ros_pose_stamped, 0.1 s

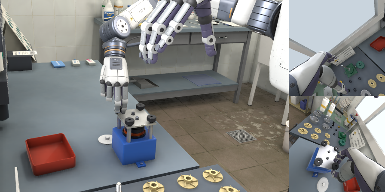R 546 -227 141, 0 0 -100, 28 96 0, 28, tips 15 25 124, 24 69 126, 6 68 125, -10 40 66, -21 39 59. L 573 116 390, 0 0 -100, -100 0 0, 96, tips 15 12 123, 21 -106 124, 4 -106 125, -13 -107 122, -28 -104 102. Base. Camera 819 528 505, -39 -84 -38, -92 39 6
right_pose: {position: {x: 0.5465, y: -0.2267, z: 0.1408}, orientation: {x: -0.143, y: -0.990, z: -0.001, w: 0.001}}
right_gripper: {position: 0.0280}
right_thumb: {thumb_x: 0.0150, thumb_y: 0.0255, thumb_z: 0.1241}
right_index: {index_x: 0.0240, index_y: 0.0685, index_z: 0.1257}
right_middle: {middle_x: 0.0064, middle_y: 0.0684, middle_z: 0.1249}
right_ring: {ring_x: -0.0097, ring_y: 0.0404, ring_z: 0.0662}
right_little: {little_x: -0.0210, little_y: 0.0388, little_z: 0.0594}
left_pose: {position: {x: 0.5726, y: 0.1162, z: 0.3904}, orientation: {x: 0.707, y: -0.707, z: 0.000, w: 0.001}}
left_gripper: {position: 0.0960}
left_thumb: {thumb_x: 0.0151, thumb_y: 0.0120, thumb_z: 0.1231}
left_index: {index_x: 0.0211, index_y: -0.1057, index_z: 0.1242}
left_middle: {middle_x: 0.0040, middle_y: -0.1062, middle_z: 0.1253}
left_ring: {ring_x: -0.0125, ring_y: -0.1069, ring_z: 0.1215}
left_little: {little_x: -0.0281, little_y: -0.1044, little_z: 0.1022}
base: {forward: 0.0000, left: 0.0000, turn_left: 0.000}

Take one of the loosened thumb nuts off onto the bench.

right_pose: {position: {x: 0.5457, y: -0.2271, z: 0.1408}, orientation: {x: -0.134, y: -0.991, z: -0.001, w: 0.001}}
right_gripper: {position: 0.0189}
right_thumb: {thumb_x: 0.0150, thumb_y: 0.0294, thumb_z: 0.1241}
right_index: {index_x: 0.0240, index_y: 0.0627, index_z: 0.1247}
right_middle: {middle_x: 0.0064, middle_y: 0.0645, middle_z: 0.1249}
right_ring: {ring_x: -0.0099, ring_y: 0.0404, ring_z: 0.0655}
right_little: {little_x: -0.0215, little_y: 0.0391, little_z: 0.0591}
left_pose: {position: {x: 0.5721, y: 0.1160, z: 0.3907}, orientation: {x: 0.707, y: -0.707, z: 0.000, w: 0.000}}
base: {forward: 0.0000, left: -0.0001, turn_left: 0.000}
